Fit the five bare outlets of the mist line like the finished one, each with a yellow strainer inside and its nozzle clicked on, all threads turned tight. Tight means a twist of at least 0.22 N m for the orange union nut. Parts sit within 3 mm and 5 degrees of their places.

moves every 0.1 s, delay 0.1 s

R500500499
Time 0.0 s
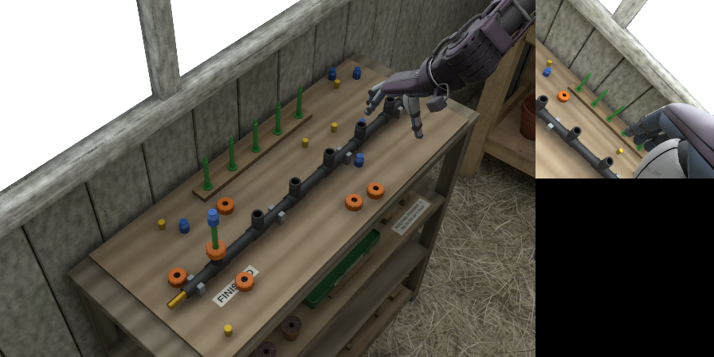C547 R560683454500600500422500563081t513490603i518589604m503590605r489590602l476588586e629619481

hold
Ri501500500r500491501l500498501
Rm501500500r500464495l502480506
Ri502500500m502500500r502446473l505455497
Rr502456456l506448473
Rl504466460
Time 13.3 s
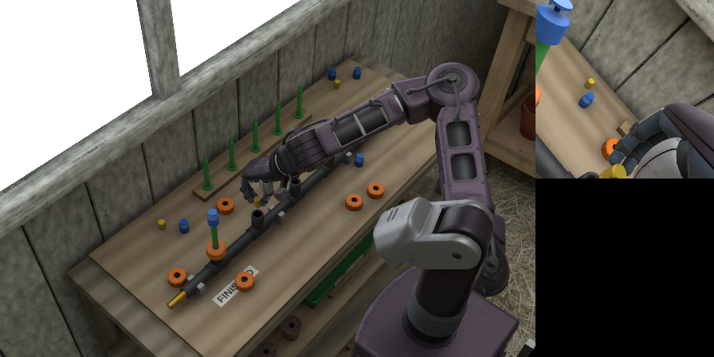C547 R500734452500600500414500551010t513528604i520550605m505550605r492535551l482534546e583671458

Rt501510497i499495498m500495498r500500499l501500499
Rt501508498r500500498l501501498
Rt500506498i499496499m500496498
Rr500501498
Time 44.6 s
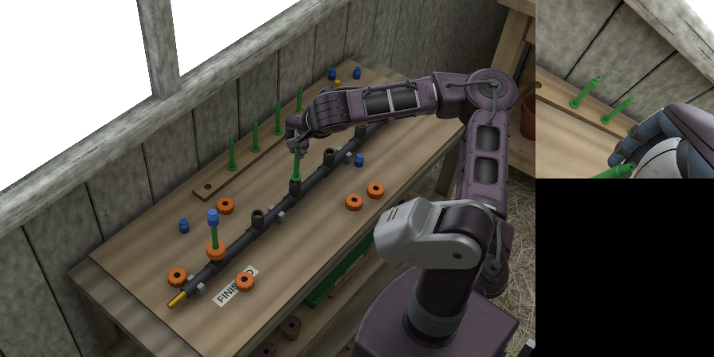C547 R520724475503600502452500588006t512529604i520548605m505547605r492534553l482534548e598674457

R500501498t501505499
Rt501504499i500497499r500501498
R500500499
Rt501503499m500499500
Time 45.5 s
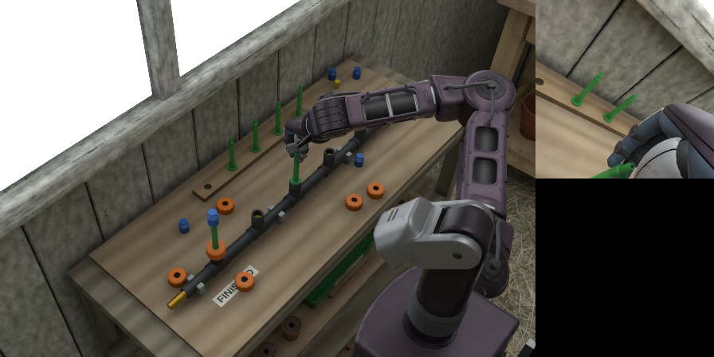C547 R520725475503600502452500588006t512528604i520547605m506547605r492534552l482534547e598674457

Rt501511497i499495499m499496499r500501498l500500499
Rt501512496i499494498m499496498r500500498l500500498
Rt501509498i499495499m499497499
Rt501502499i500499499m500499499r500500501l500500501
Rt500498500i500501500m501502500r500500502
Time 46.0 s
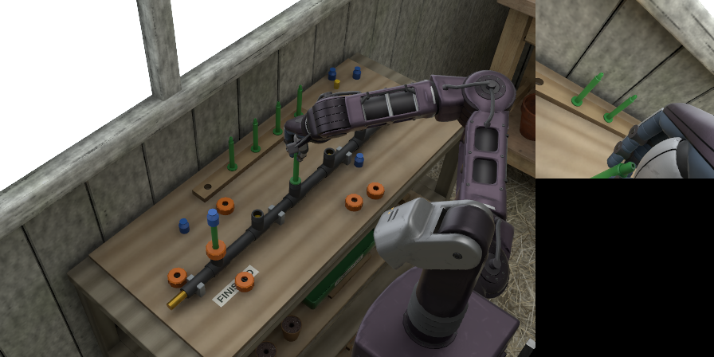C547 R520725475503600502452500588005t512530604i520547606m505546605r492534551l482534546e598674457

Rt500496500i500504500m501504500
Rt500495500i500505500m501506500
Rt501483500i500519499m500520500r500500502l500500501
Rt501475500i500526500m500527500l500499502
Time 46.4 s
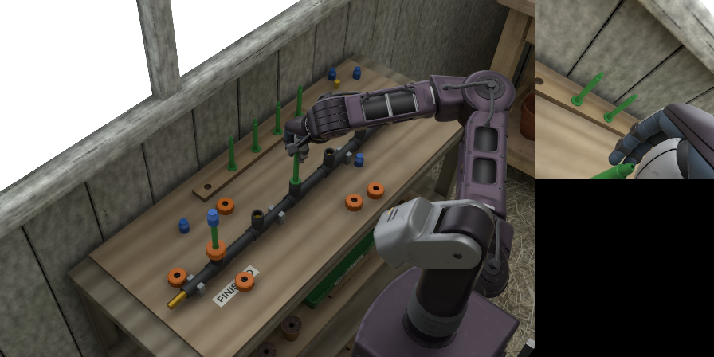C547 R520726475503600502452500588019t512523604i520554605m506554605r492534553l482534547e598674457

Rt500480500
Rr500500501l500500501
Rr500500501l500500501
Rt500499500
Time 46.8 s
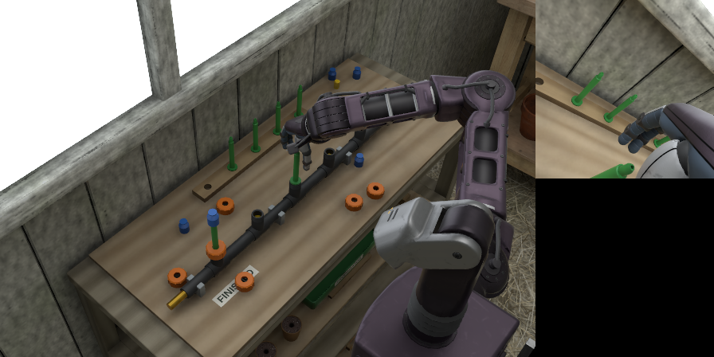C547 R520726475503600502452500588061t512503604i520576605m506576605r492534555l482533549e598674457

Rm499500500
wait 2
R500497498
R499488498
R496479497
R485483498499501503500
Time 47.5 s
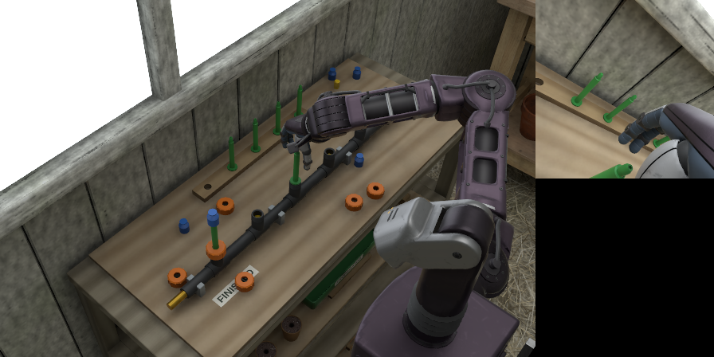C547 R520723475503600502452500588061t512503604i520576605m505576605r492534555l482533550e598673457

R474495500497502506500e482492501
R465512505494504510500
R460524509493505514500
R461533509493505516500
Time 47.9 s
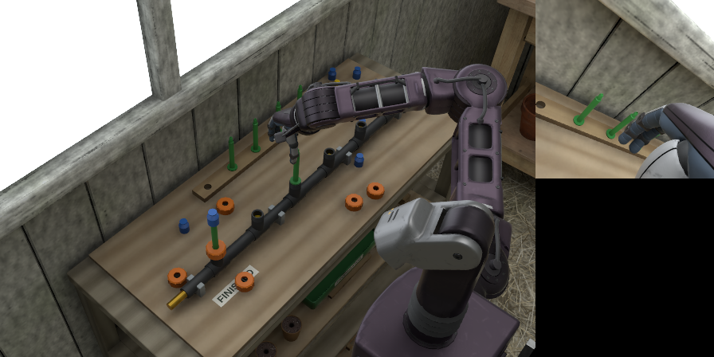C547 R509723476493600496455500589061t512503604i520576605m505576605r492534555l482533550e589673458

R463537505493505516500
R466540498493505516500
R468542491493506517500
R473542485494506517500e486529505
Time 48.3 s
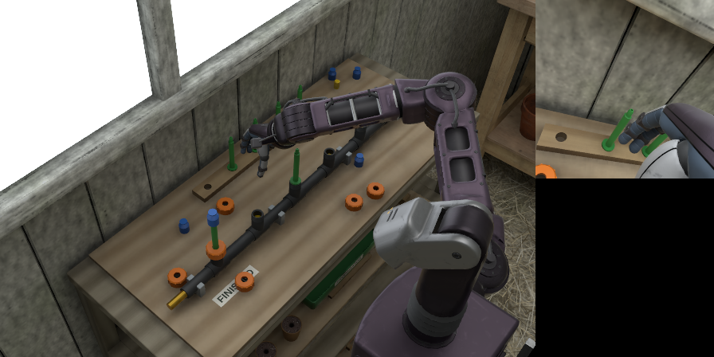C547 R494737477472595488461501592061t512503604i520576605m505576605r492534555l482533550e581682461

R480540483495505515500e488527503
R488534489496503511500
R494528496497502508500
R497516501
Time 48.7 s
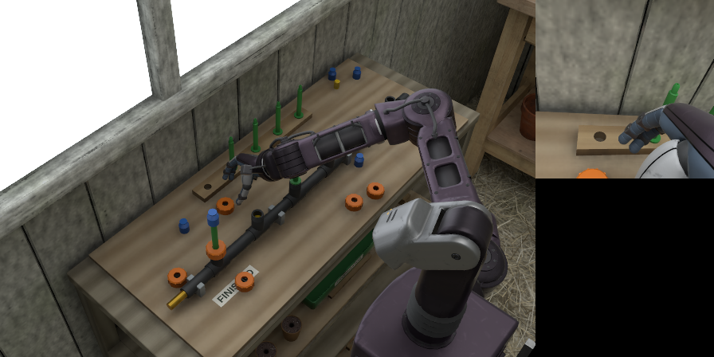C547 R486752472455588484467501594061t512503604i520576605m505576605r492534555l482533550e578692462

R499506500500501502500
hold
hold
hold
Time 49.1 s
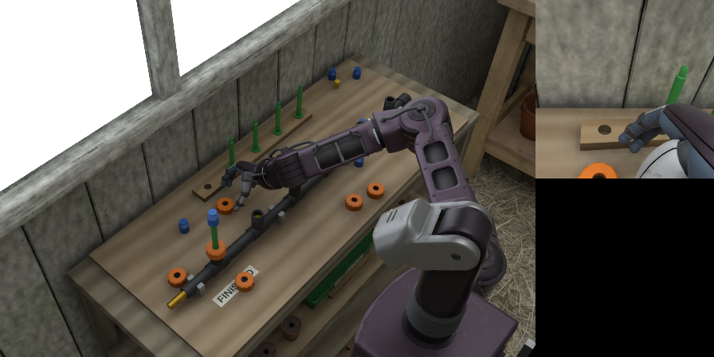C547 R486754473453587484468500595061t512503604i520576605m505576605r492534555l482533550e577693462

hold
R497506497t500506500i500496500m500495500
R493513496
R491516495i500496500m500495500
R492513496t500505500i500496500m500495500
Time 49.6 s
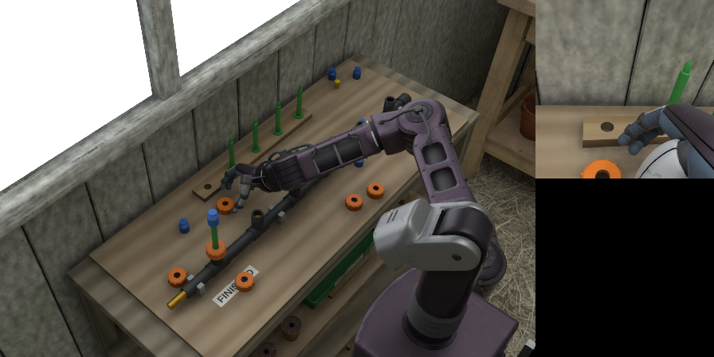C547 R484758472453587484468500595053t512507604i520573605m505572605r492534555l482533550e575696462

R496507497t500505500i500495500m500495500
Rm500495500
Rt500504500i500495500m500495500
Rt500504500i500495500
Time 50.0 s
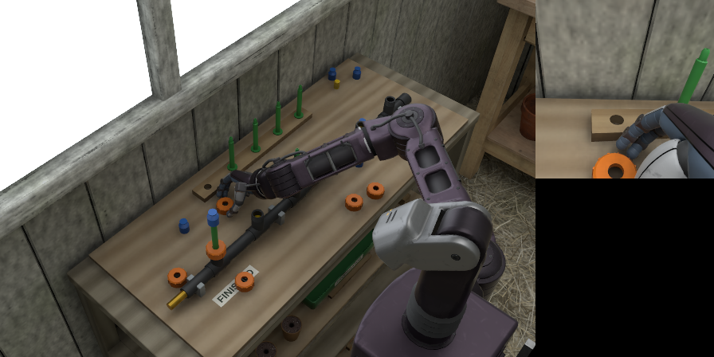C547 R483760472453587484468500595043t512512604i520568605m505568605r492534555l482533550e573697462

Rt500504500i500495500m500495500
Rt500504500i500495500
Rt500504500i500495500m500495500
Rt500499500i500499500m500495500
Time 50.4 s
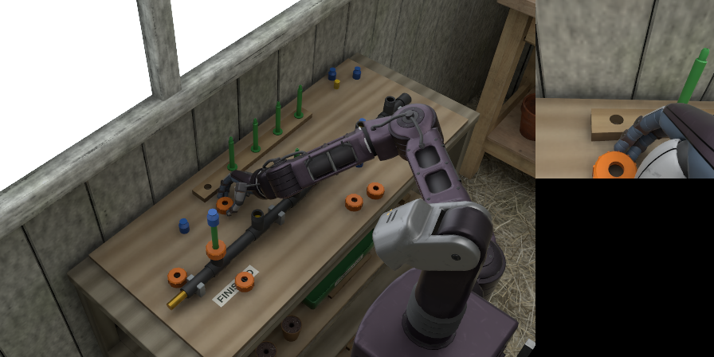C547 R483760472453587484468500595036t512515605i520563606m505564605r492534555l482533550e574697462

Rm500495500
R499498498500499500500t500502500i499497500m500499500
R499486498500497500500t501510499i499495499m500498499
R500472497501494500500t501516497i499492498m500497498r500500497l501500498e507481500
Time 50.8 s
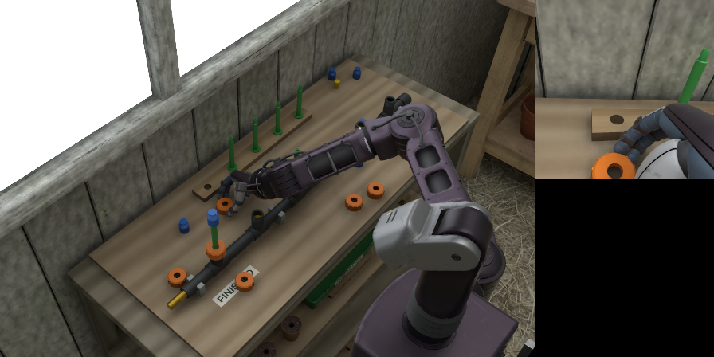C547 R482759471453587483466500594035t512515605i520562606m505562605r492534555l482533550e574696462

R501459495501489500500t501513498i500494499m500496499e512472500
R503454493500484500500i500493499e517469499
R508452492499481500500r500500498l501500498e521467497
R514452493500481500500i499492499m499495499r500500498e526470496
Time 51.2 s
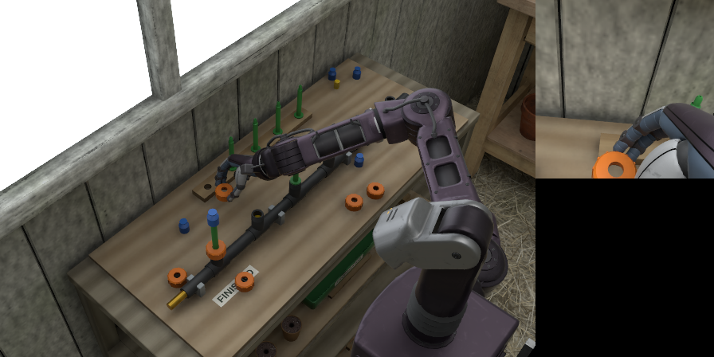C547 R484742469457587474449500586033t512516604i521562606m506562605r492534552l483533547e580685461

R522456496500481500500t502513497i499491498m499494498r500500498l500500498
R528459498500480499500t502515497r499500498l500500498
R533464502500480499500t502516497i498490498m500494498r499500498
R536466505500480500500r500500498l500501498
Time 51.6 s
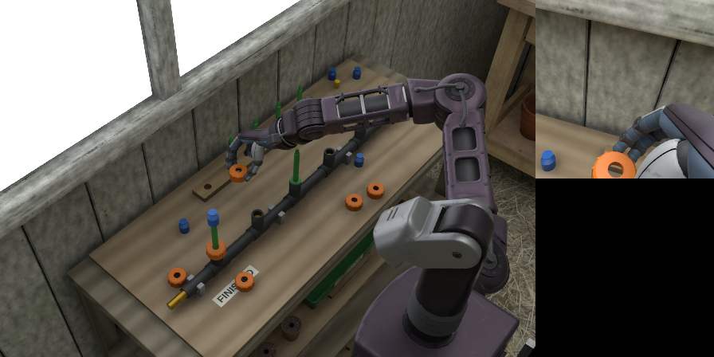C547 R494726469465587465429500570032t512516604i520562605m505561605r492534550l482533545e592678459

R538469507500480500500r500501498
R539471509500480500500
R538475511500481499500
R538480512499481499500
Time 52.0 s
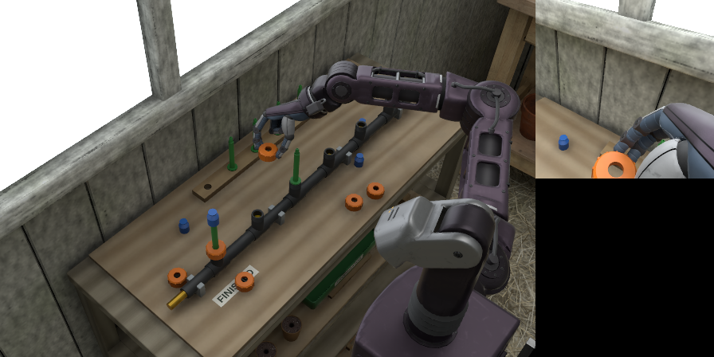C547 R509715472475587457413499550032t512517605i520562606m505561605r492535548l482534544e604681457

R532492509499485499500
R524504505500490500500
R513507502500495500500t502513497i499491498m500496499r500501499l500501499
R505504500t502511498i500492499m500497500
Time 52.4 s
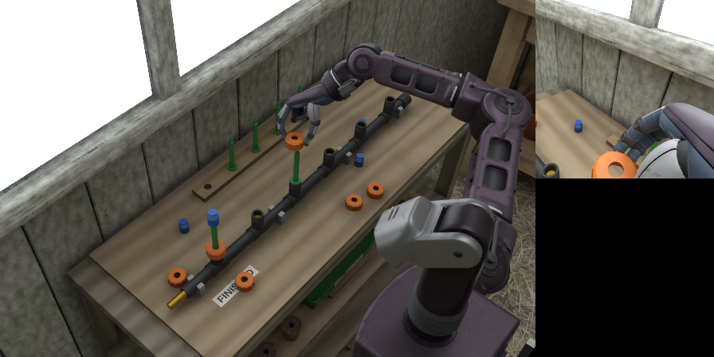C547 R520714475481586453407499536032t512517605i520562606m505561605r492535548l482534543e608684456

hold
hold
Rm500496499
R500505499501500499500
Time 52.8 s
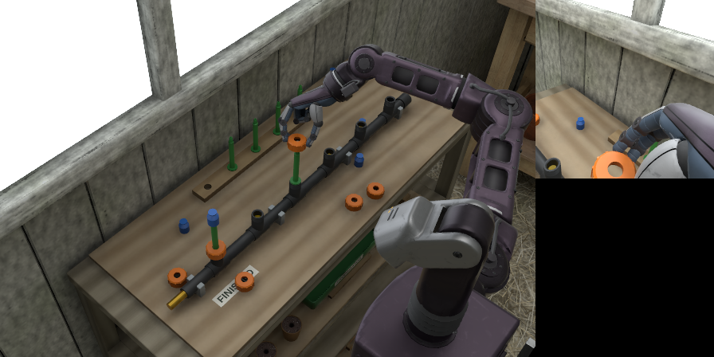C547 R520714475482586453407500536033t512516605i521562606m505561605r492536547l482535543e608684456

R500515500503500498500
R500524500504500498500
R500528500
R500530500
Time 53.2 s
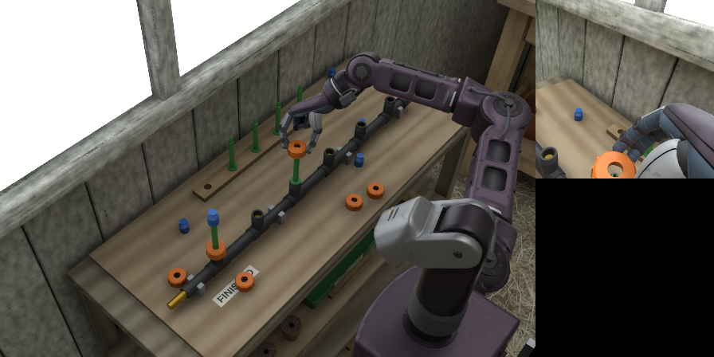C547 R520722476484588456407500536033t512516605i521562606m505561605r492536547l482535543e608686456

R500532499
R500533499e498505501
R500534499e499507501
R500530499e498506501
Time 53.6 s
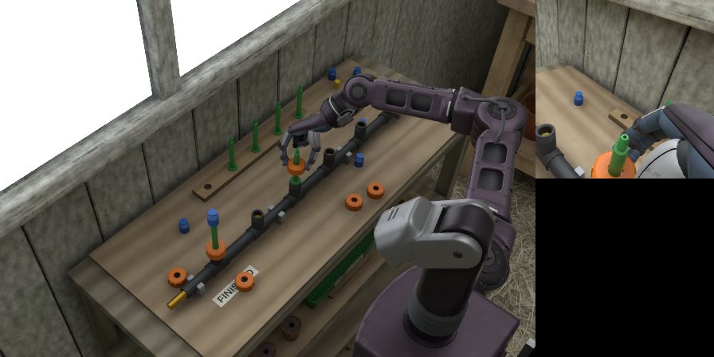C547 R520735476484588456407500536033t512516605i521562606m505561605r492536547l482535543e607689457

R500525499e499508501
R500515499e498505501
R500507498
hold
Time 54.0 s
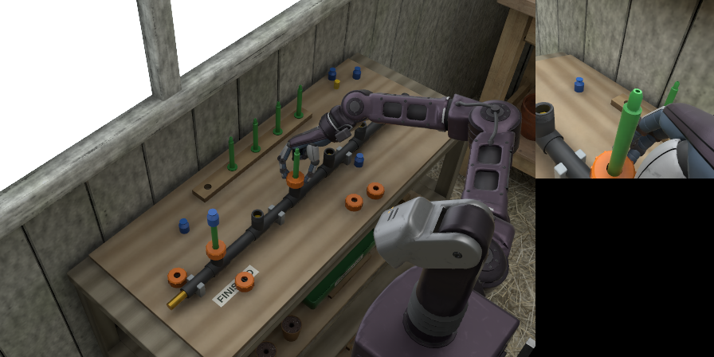C547 R520742476483588456407500536032t513516604i521562606m505561605r492536547l482535543e607691457

hold
R499501498495500502500t501509498i498493498
R498501496490500504500t500503500i499498500m500499500
R498502495487500505500t500499500i500501500m500501500
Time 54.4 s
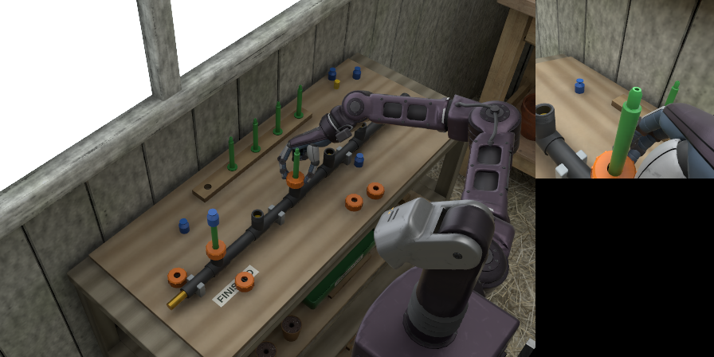C547 R520742476481585451407500536033t512516604i520562606m505560605r492536547l482535543e607692457

R498502493486500505500t501497500i501504500m500504500
R497502492486500505500t501497500i501504500m500504500
R499501491487500505500t501497500
R506501488491500504500t500499500i500503500r500500501l500500501
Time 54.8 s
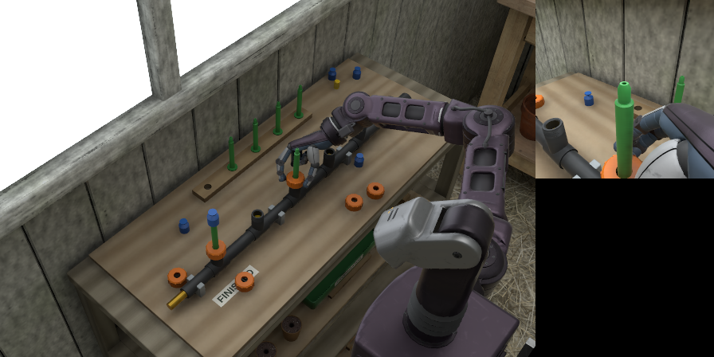C547 R519743473476574437407500536040t513513604i521566606m505565605r492536547l482535543e605695458

R512500486i499501500r500498503l501498502
R512500495r500499505l500499504
R509500506r500499504
R508500514m500491499
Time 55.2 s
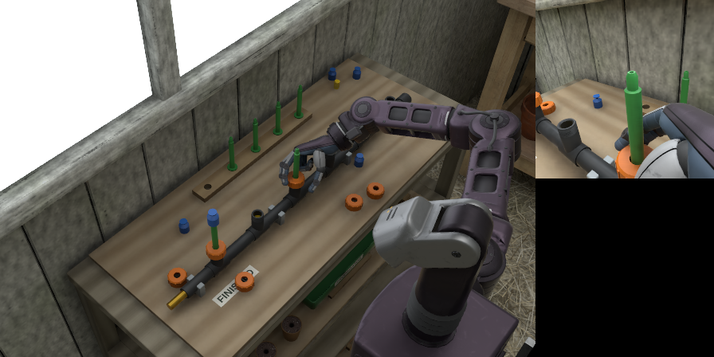C547 R522743472475571434407500536047t513512604i521569606m506574606r492534552l482534546e608696457

R510500520m500489498l500500501
R514500521i499496499m499487498
R512500518i498492499m500486497
R491499513i498489499e483506505
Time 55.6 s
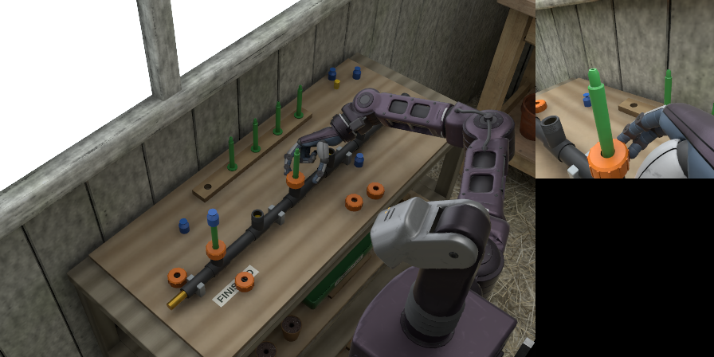C547 R526743479474570434407500536043t513512604i521573605m505563605r492534552l482534547e607697457

R469498510i499490499m500499500e467511510
R468500500i500497500m500505501r500500501l501500501e477511506
R483501489t500501500i500501501r500500502l500500501e496504501
R495500482i500502501m500504501l500500501
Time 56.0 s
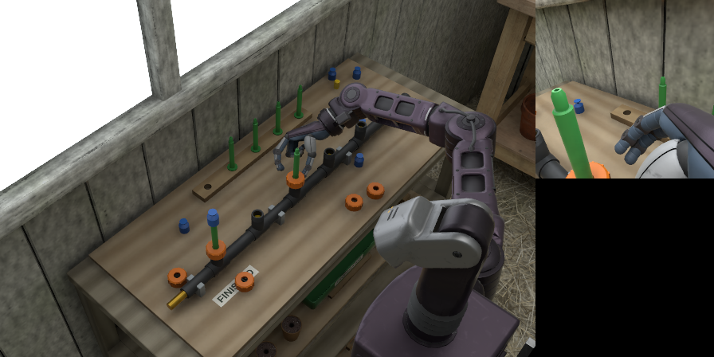C547 R517743481475571434407500536043t509508604i520564605m505564604r492534553l482533548e599700459

R494500479t504506500i500502500l500500501
R489500479t505508501
R489500481t506512501
R506500482t505515500
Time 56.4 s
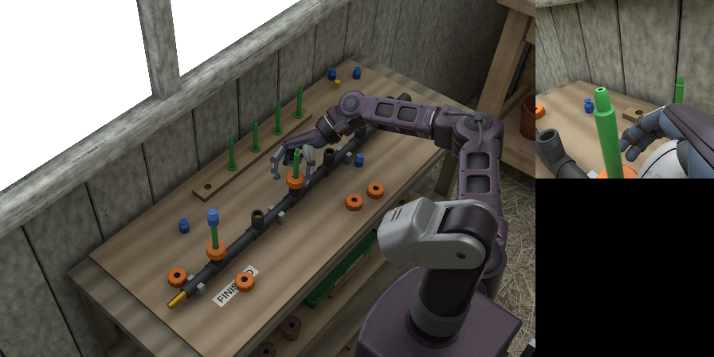C547 R515743473475571434407500536050t512504604i520566605m505566605r492534554l482533549e602699459

R526500484t504516500
R528500494t503512499
R518500504t499500500
R509500514t498495500m500494499r500499501
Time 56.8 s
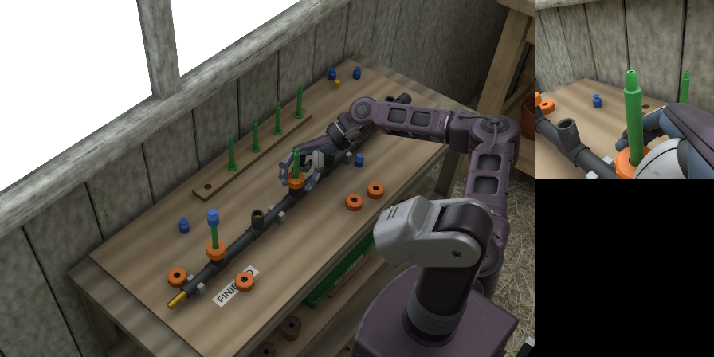C547 R522743471475571434407500536039t515519604i520568605m506573606r492534554l482533549e609699457

R510500519m499491498
R514500520i500495500m499489498
R513500518t499498500i499492500m499489498
R492500514i499489500m499491498
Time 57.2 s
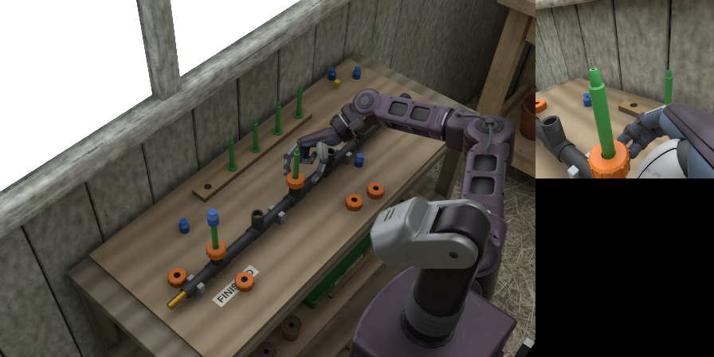C547 R525744479474570434407500536042t513514604i521572605m505564605r492533555l482533549e607700457

R470499510i499489500m500499500
R468499499i500497500m500503501l500499501
R483500489i500502500l500500501
R495500482m500503501l500500501
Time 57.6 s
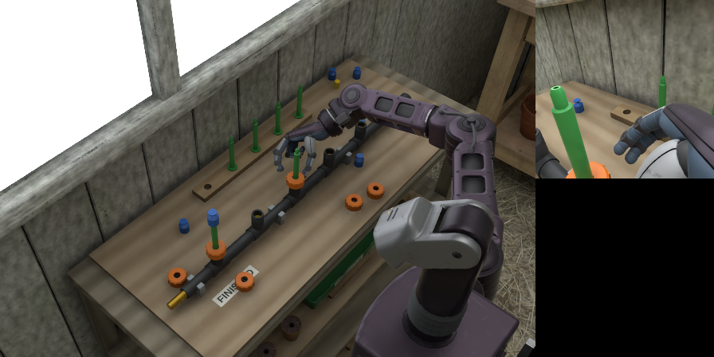C547 R517743481475571434407500536043t509508604i520563605m505564605r492533555l482533549e599701459

R494501478t504506500
R489501479t505508501i500501500
R489501481t506513501
R507500482t505516500
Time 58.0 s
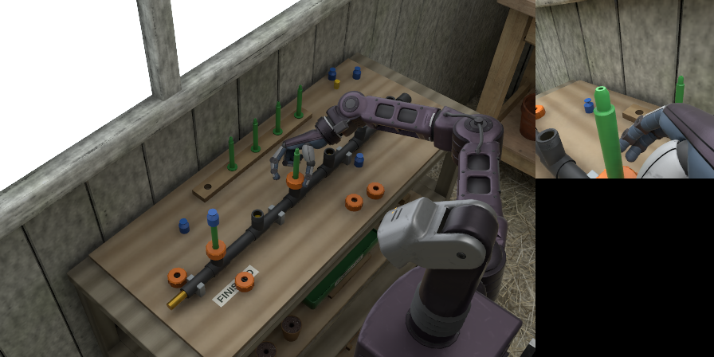C547 R515744473475571434407500536049t512504604i520565605m505566605r492533555l482533550e601701459

R527500484500500500500t503517500
R529501494t501512499r500500501
R519501503t499501500
R510500513t498495500
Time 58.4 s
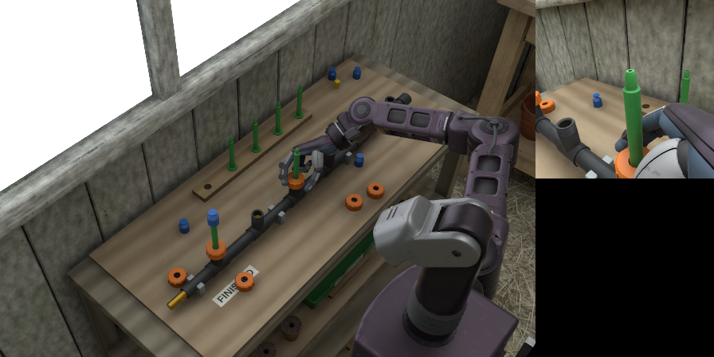C547 R522743471475571434406500535038t515520604i520568606m506573606r492534555l482533550e608700457

R510501519t498493500m499491498
R514501521t498495500i499495500m499489498
R515500517m500488498
R502499510i498489499m500491498
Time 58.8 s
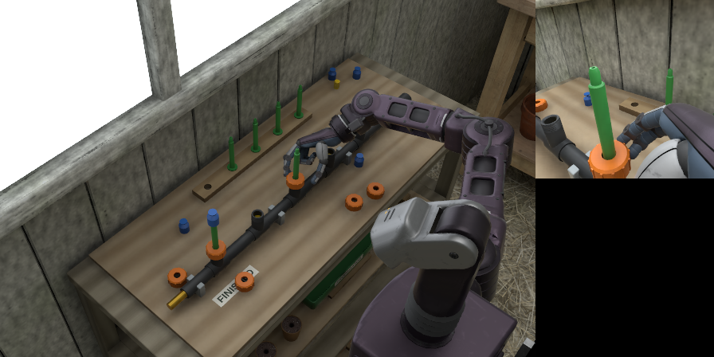C547 R525744479475570434407500536042t513513604i521573606m505564605r492534555l482533550e607701457

R488499503i499489499m500499500
R485499500i499491499m500504501
R492500499i500497500
Ri500502500
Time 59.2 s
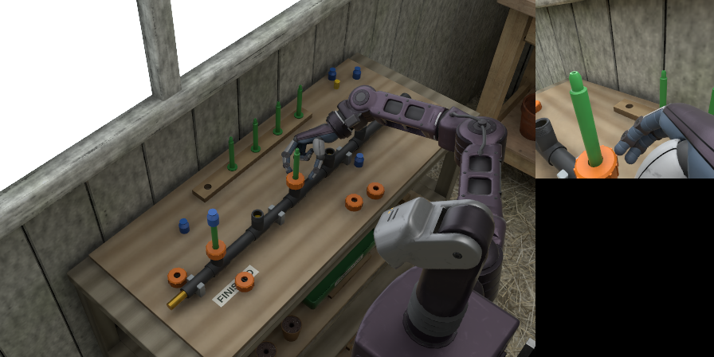C547 R522744480475571434407500536037t513513604i519561605m505565605r492534555l482533550e603701458

Ri501504500
Ri501504500
R495499501
R485499505
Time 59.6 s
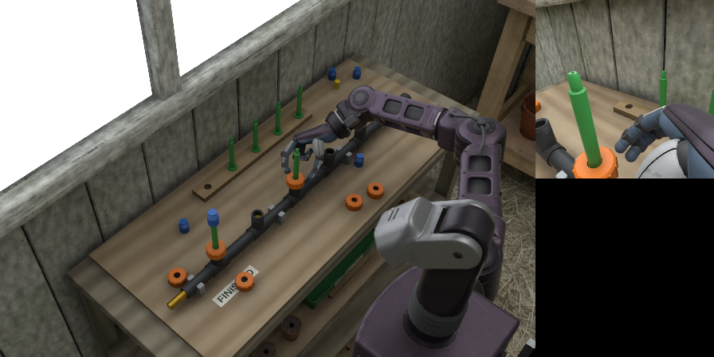C547 R521744480475571434407500536040t512513604i520565605m505565605r492534555l482533550e603702458

R482499503
R488499493e496497501
R495499484e506495499
R495500480t503505500
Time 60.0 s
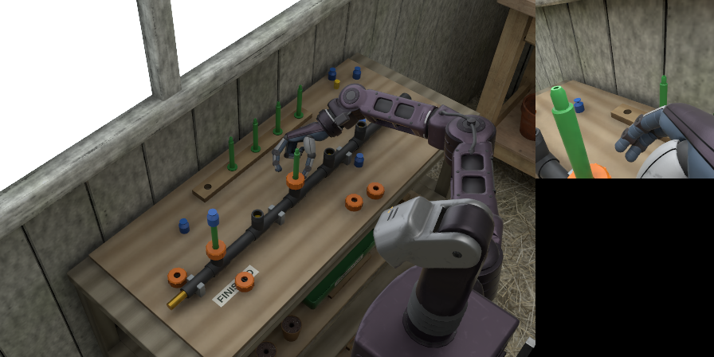C547 R517743480475571434407500536044t508508604i520565605m505565605r492534555l482533550e600701459

R491501478t506506500
R487501479t507510501
R497500481t507515501
R518500482t505516500
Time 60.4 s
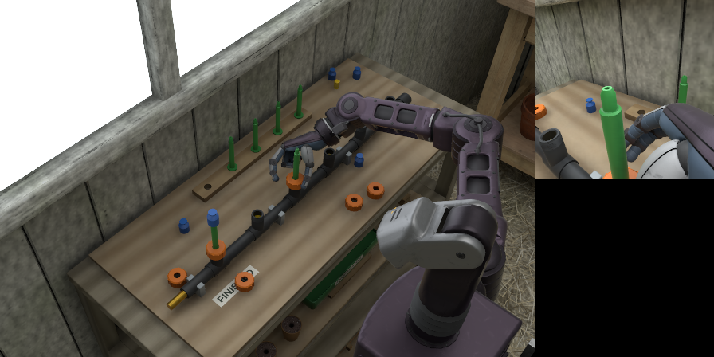C547 R515744472475571434406500535045t513507605i520565605m505565605r492534555l482533550e602701459

R529500489t503514499
R524501498t500506499
R512500508t498497500r500499501
R509501517t497494501m499492499
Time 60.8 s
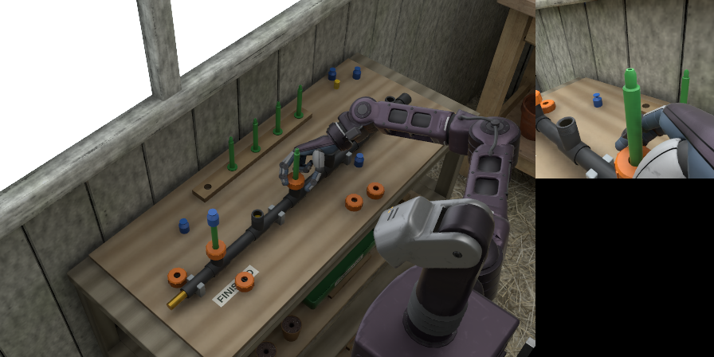C547 R522744472475571434406500535039t515519604i521568605m506573606r492534555l482533550e608700457

R512501520i499497500m499490498
R516500519t499496500i498494500m499488498
R504500515i498490500m499489498
R479500512i498488500m500495499
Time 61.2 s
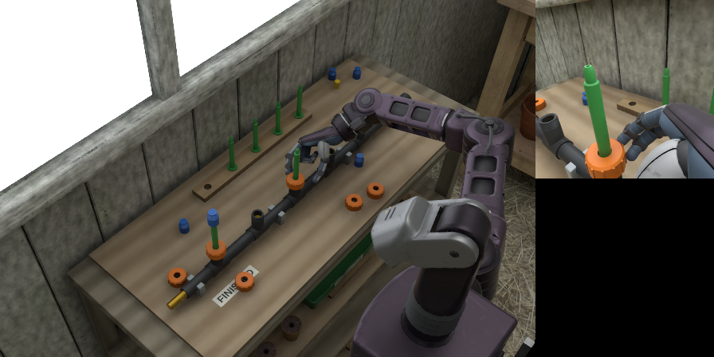C547 R526744480475571434407500536041t513513605i520570605m505563604r492534556l482533550e607701457

R466500505i499490500m500502501e469501509
R476500494i500499500m500504501
R491500486i500503500m500504501
R495500480t502506500i501504500
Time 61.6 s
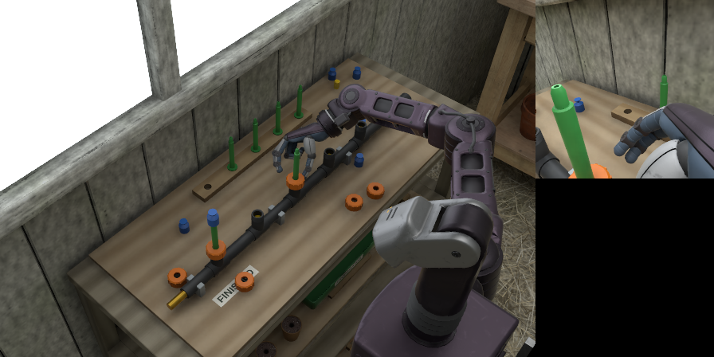C547 R517744480475571434407500536044t509507604i519563605m505565605r492534556l482533550e600701459

R491500478t504507501
R487501480t505511501
R497501482t506515501
R519500482t505518500
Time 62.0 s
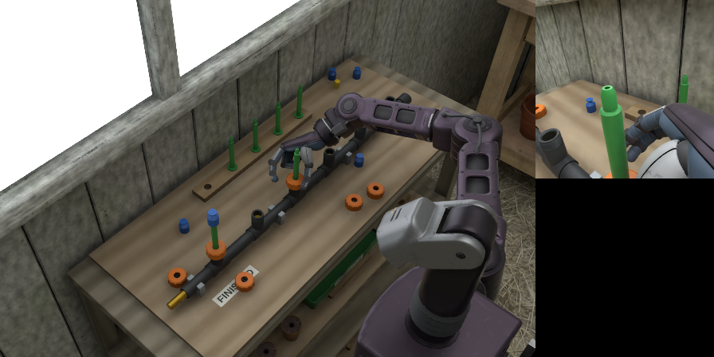C547 R515744472475571434406501535047t513506605i520565605m505566605r492534556l482533550e602701459

R530499489t503516499
R524500497t500507499
R513499508t498497500
R509500517t497493501m500492499
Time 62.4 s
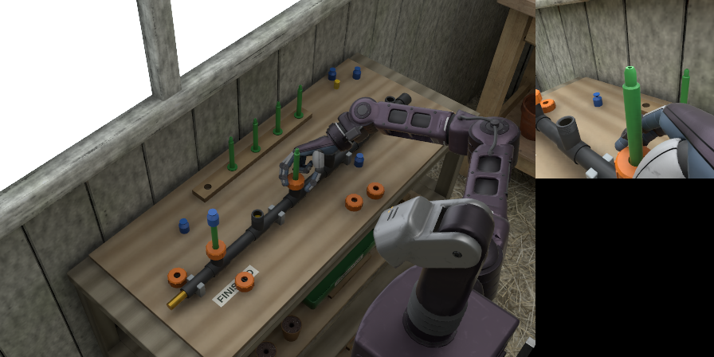C547 R522744472475571434406500535039t515519604i521568605m506574606r492534556l482533550e608700457

R512500520t498494500i499497500m500490498
R516500520i498494500m500488498
R504500516i498490500m500489498
R480500512i498488499m500494499e474501508
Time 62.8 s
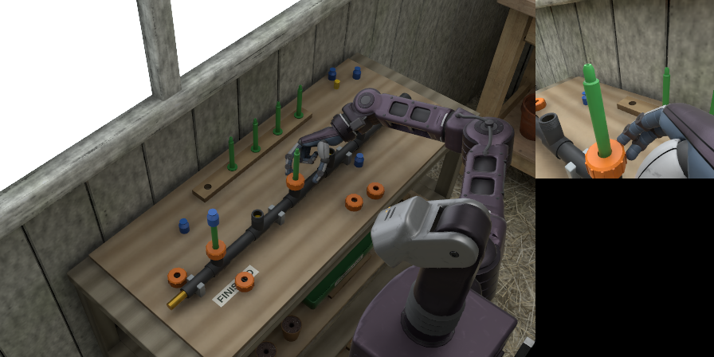C547 R526744480475571434407500536040t513514604i520570606m506563605r492533556l482533550e606701457

R467500505i499491499m500501500
R476500494i500499500m500504501
R491500485i501503500
R495500480
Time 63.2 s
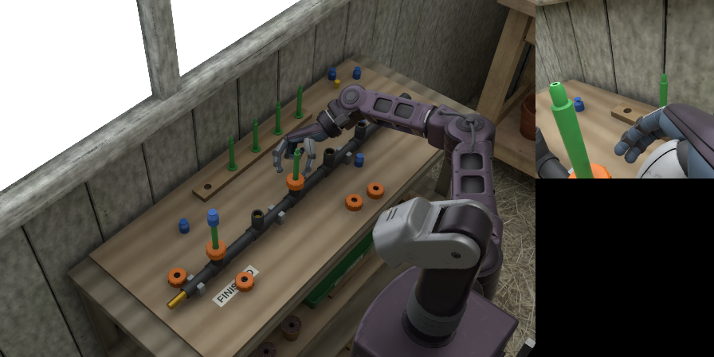C547 R517744480475571434407500536043t509508604i520563605m506565605r492533556l482533550e600701459

R491501478t505506501
R487501480t506510501i500501500
R497501482t506514501
R519500482t505517500
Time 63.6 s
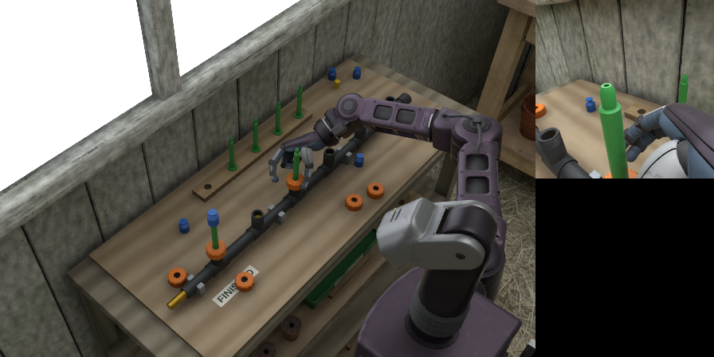C547 R515744473475571434406501535048t512505605i520565605m506565605r492533556l482533550e602701459

R529500488t504517499
R524501496t501507499
R512501505t498497500
R508500512t497494500m499493499
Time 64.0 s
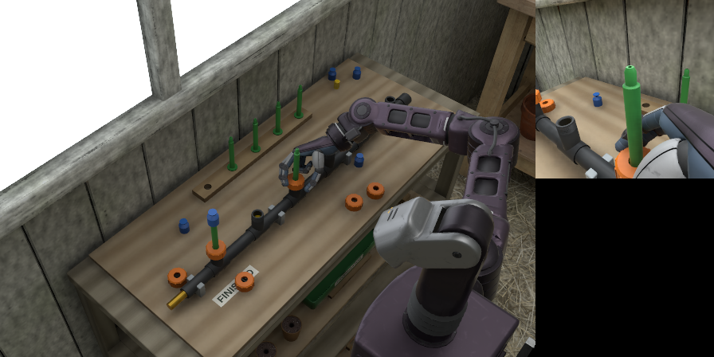C547 R522744471475571434406500535038t515519604i520567605m507573606r492534556l482533550e608700457

R503501514m498490498
R495500512t499497500m498489498
R492500507i498496500m498488498
R494499501i498496500m499491498
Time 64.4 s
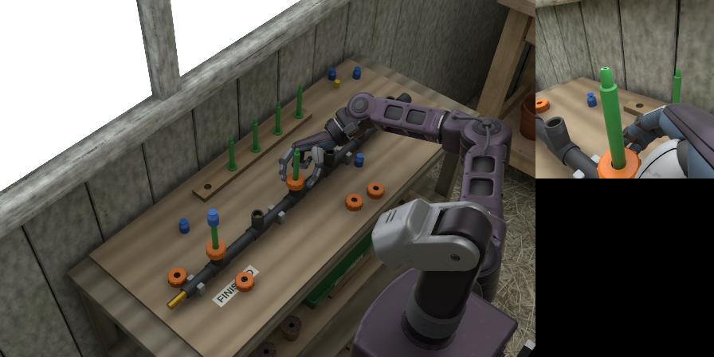C547 R521744476475570434406500535039t513514604i520566605m505565605r492533556l482533550e605701458

Ri499499500m500495499
hold
Ri501501500m501499500
Rt500505500i501496500
Rm501501501
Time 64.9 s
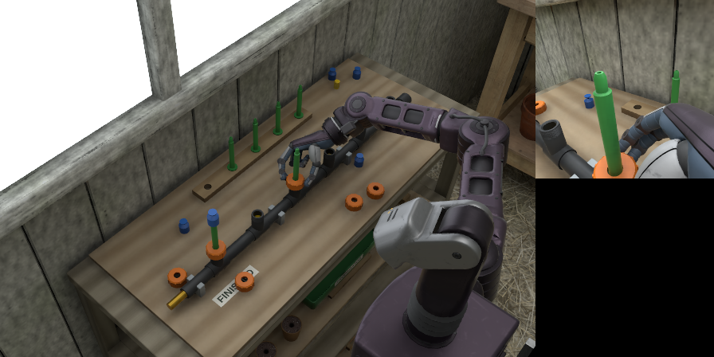C547 R520744476475571434407500536038t513513604i520565605m505562604r492533556l482533550e605701458

Rt500501500i500495500m500502501
Rt500501500i499500500m500500501
Rt501512498i499495499m500494498r500500499l501500499
Rt502524494i499489497m500489496r500500497l501500498
Rt503530490i499485496m500486495
